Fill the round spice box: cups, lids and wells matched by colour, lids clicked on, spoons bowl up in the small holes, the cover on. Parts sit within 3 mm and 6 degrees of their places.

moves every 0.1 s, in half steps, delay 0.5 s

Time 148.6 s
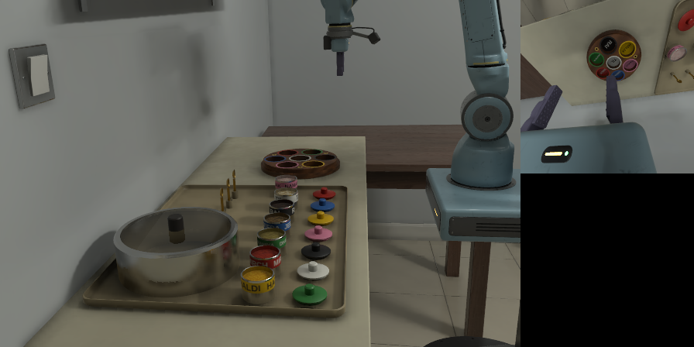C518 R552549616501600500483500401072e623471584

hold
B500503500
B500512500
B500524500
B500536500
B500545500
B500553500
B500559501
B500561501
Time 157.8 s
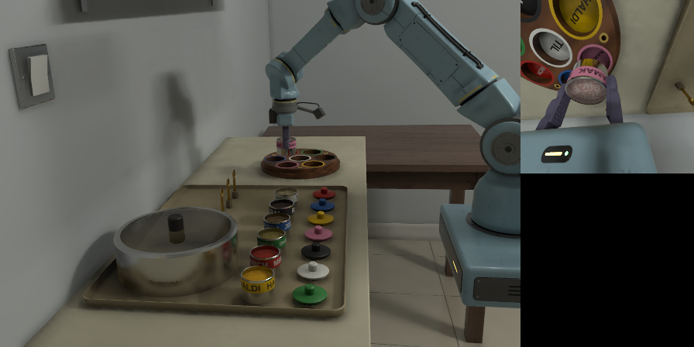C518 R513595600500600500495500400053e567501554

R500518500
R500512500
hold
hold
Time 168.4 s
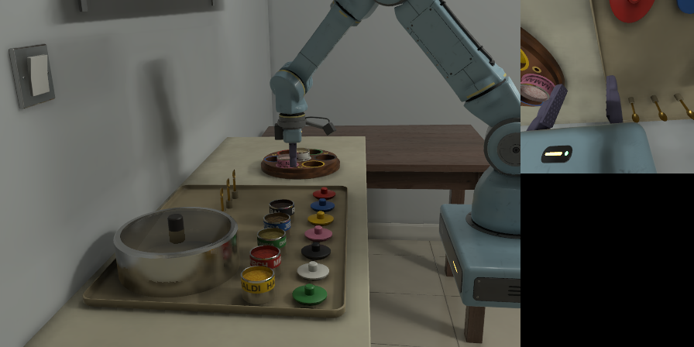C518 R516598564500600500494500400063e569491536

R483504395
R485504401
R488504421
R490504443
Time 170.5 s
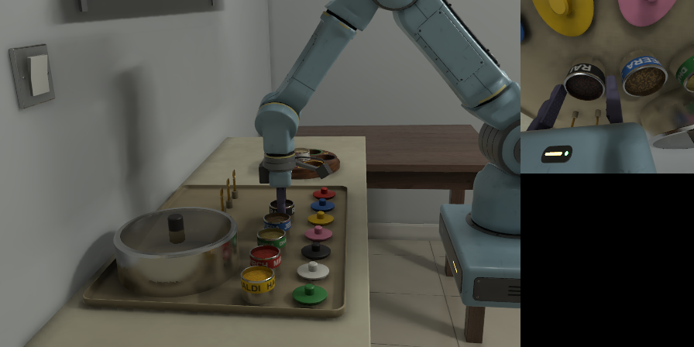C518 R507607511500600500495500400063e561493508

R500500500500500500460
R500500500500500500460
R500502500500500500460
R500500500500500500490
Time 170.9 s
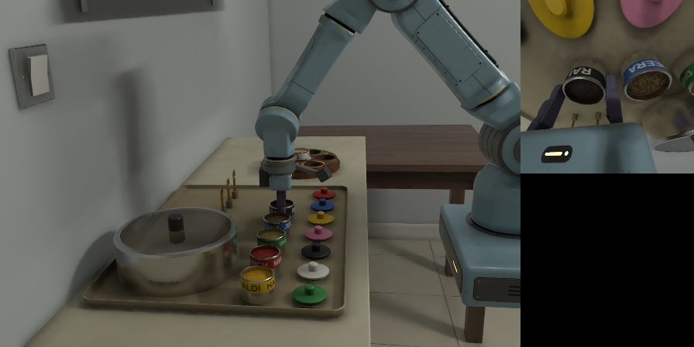C518 R507608512500600500495500400063e560494508

R500500500498500500490
R500494500498500500490
R500482500
R502460504
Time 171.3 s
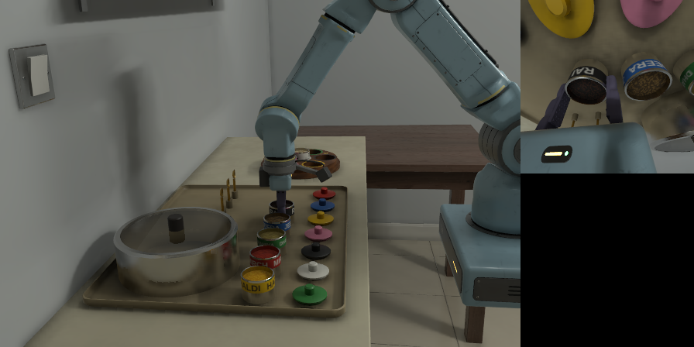C518 R507608512500600500495500400053e560494508

R505436514
R513428535
R520434563
R528452584
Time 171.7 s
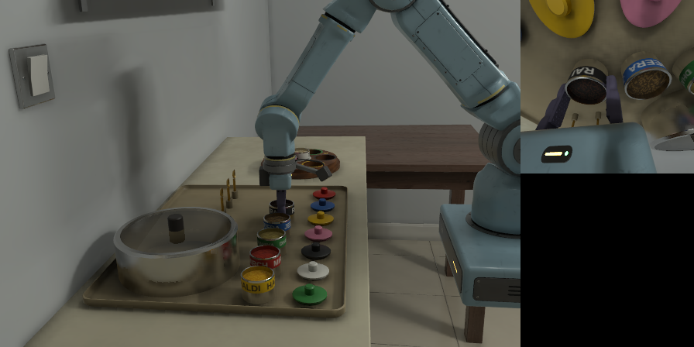C518 R507607512500600500495499400053e561494509

R533476596
R535494600
R535502602
R535504602502500500500
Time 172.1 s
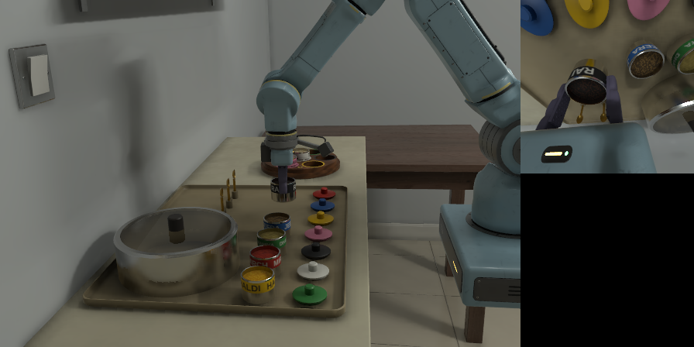C518 R509594517500600500495500400053e568488510

R533504602
R533504602
R535502602
R535504604
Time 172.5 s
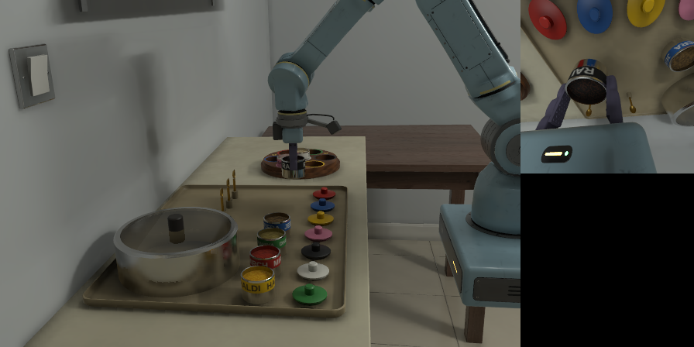C518 R516589538500600499495499400053e575484519

R535504602
R535504602
R535502602
R535504602
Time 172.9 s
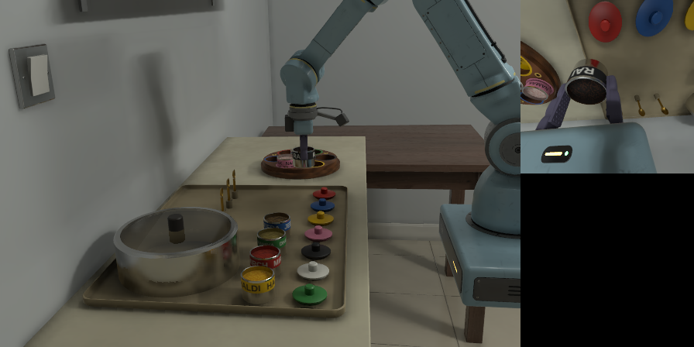C518 R524590560500600500495500400053e577484529

R533504600
R533506596
R528508586
R523510567
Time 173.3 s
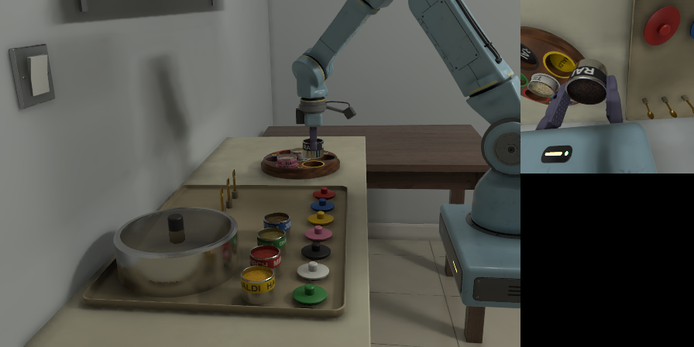C518 R531591582500600500495500400053e579487540

R515510545
R510508527
R505506512
R502504504
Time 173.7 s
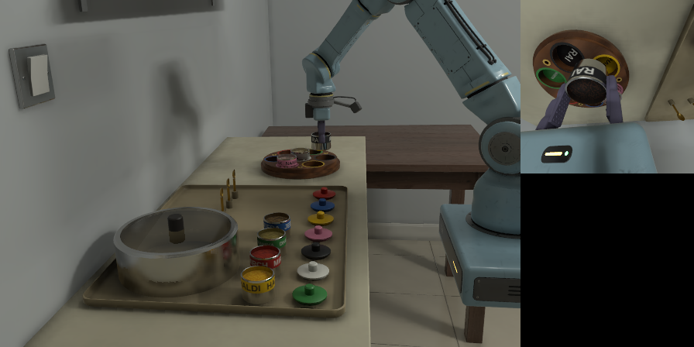C518 R539592604500600499495499400053e580491552

hold
hold
hold
R500512500
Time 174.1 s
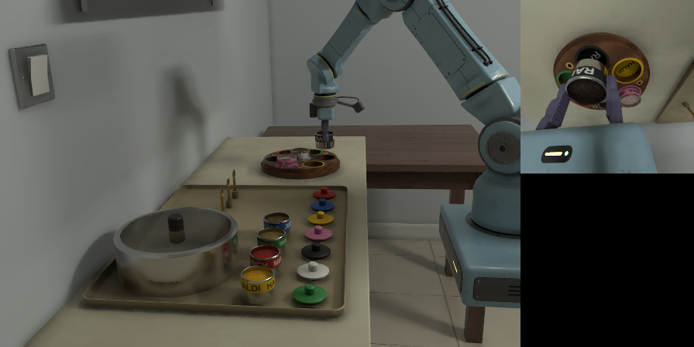C518 R542594613500600500495500400053e581495559

R500528500
R500536500
R500534500
R500530500
R498524500
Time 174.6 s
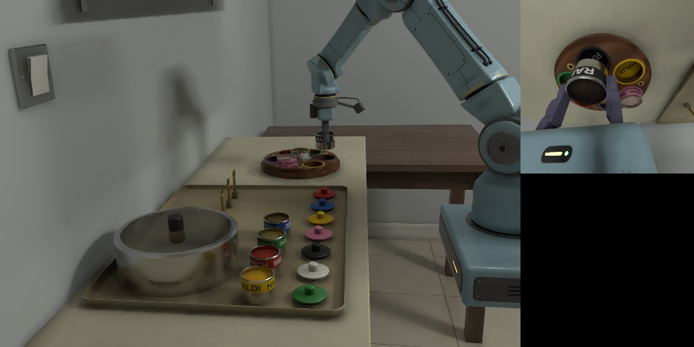C518 R542595613500600500495500400053e581495559

R500522500
R500518500
R500510500
hold
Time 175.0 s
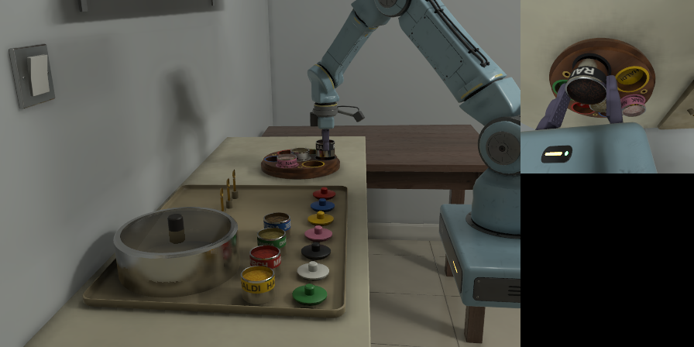C518 R542602613500600500495500400053e579498562

hold
R500502500500500500510
hold
hold
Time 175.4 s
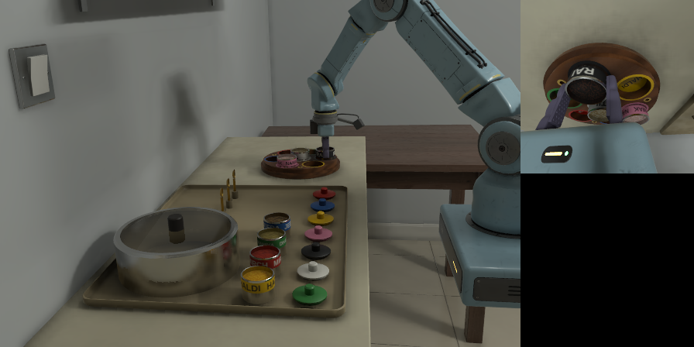C518 R542606613500600500495500400053e577500564

hold
R500494500
R500482498
R499462492e506480477
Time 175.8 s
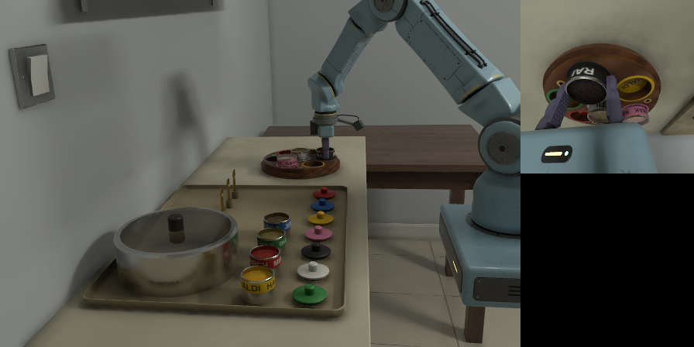C518 R542607613500600500495500400058e577500563

R495442482e512470465
R487446459e509466457
R477474423e498468448
R469498400e490474443
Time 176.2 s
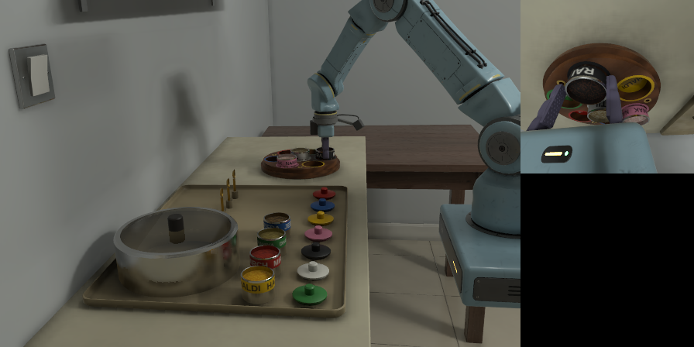C518 R542607613500600500495500400063e577500563

R466506392
R466504394
R466504394
R466504392
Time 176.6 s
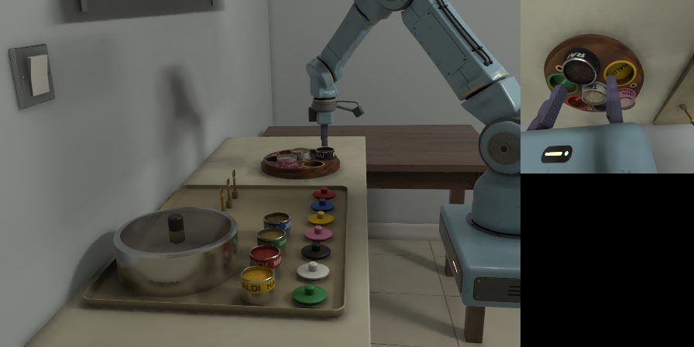C518 R540596606500600500494500400063e579494557

R468506394
R466506394
R467504396
R469504396
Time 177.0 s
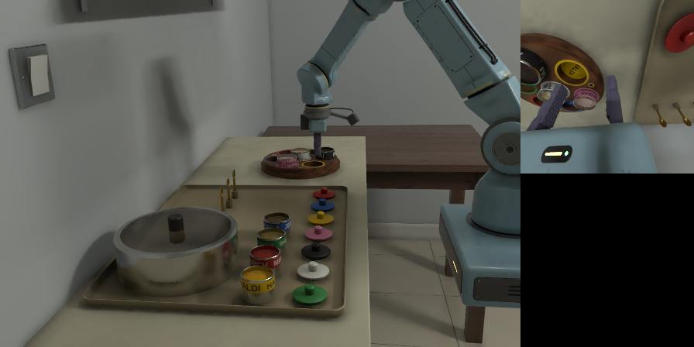C518 R532596583500600500494500400063e577489544

R468504392
R466504392
R464504392
R466506394498500500500
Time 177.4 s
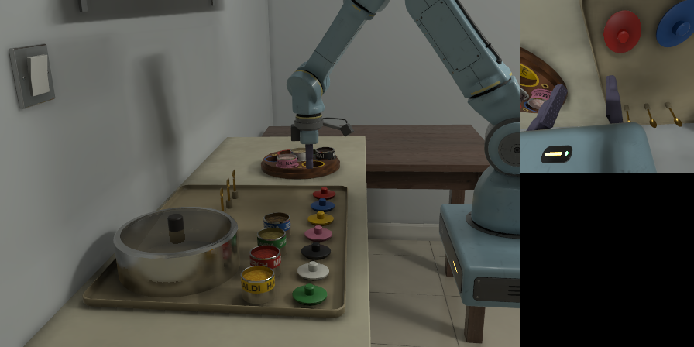C518 R525598560500600501495501400063e574487532

R466506394
R466504394
R466504394
R469504398
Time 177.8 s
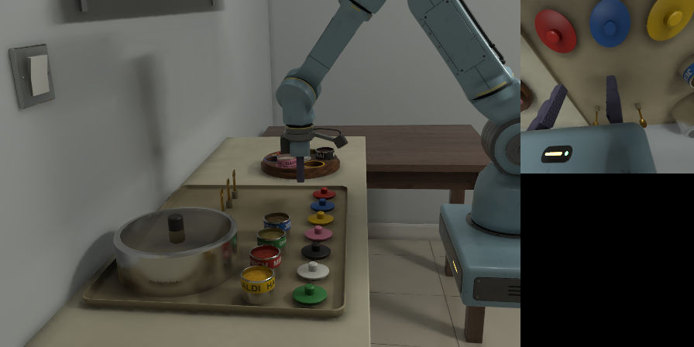C518 R518598537500600501494501400063e572486521

R471504408
R477502423
R482502445
R490502469
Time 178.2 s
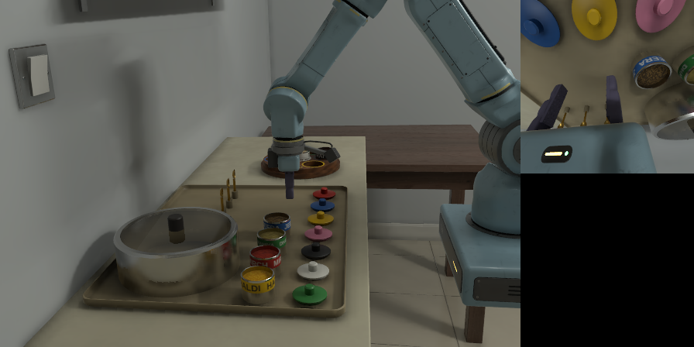C518 R511599514500600500494500400063e568488510

R495500484
R498500494
hold
hold
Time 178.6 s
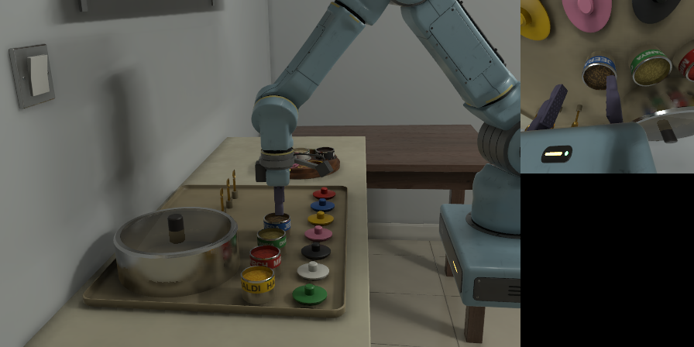C518 R505600495500600500494500400063e564491499

hold
R498510500
R498518502
R498526502
R500528504
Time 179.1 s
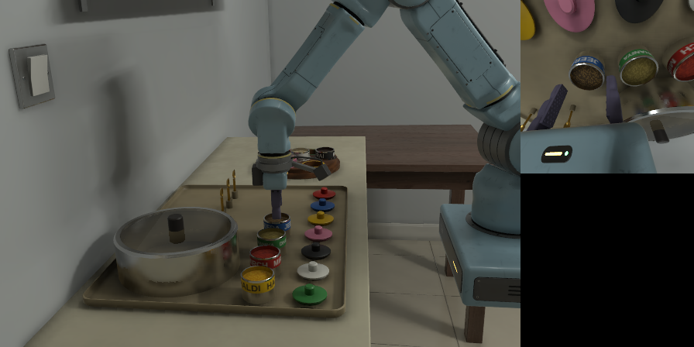C518 R504600492500600500494500400063e564492497

R500526502
R500520502
R500510500
hold
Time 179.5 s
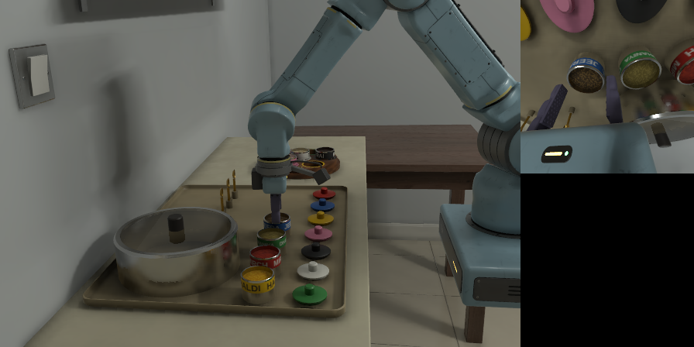C518 R504603492500600500495500400063e562493497

hold
R500500500500500500460
R500500500500500500460
R500500500500500500460
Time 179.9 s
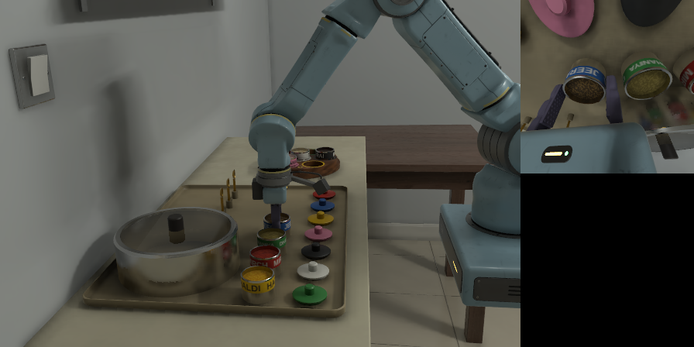C518 R504608493500600500495500400063e559496497

R500500500500500500460
R500498500500500500490
R500488500500500500490
R500472502500500500490
R501446512
